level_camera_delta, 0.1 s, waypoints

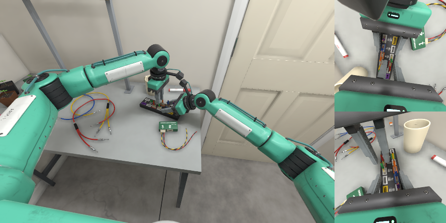R -3 496 531, -75 55 37, 45 0 89, 52. L -37 447 532, -1 100 1, -45 0 -89, 18. Camera 531, 0 71 71, 100 0 0

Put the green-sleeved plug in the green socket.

R500517500497500495500 L498543496500499500500
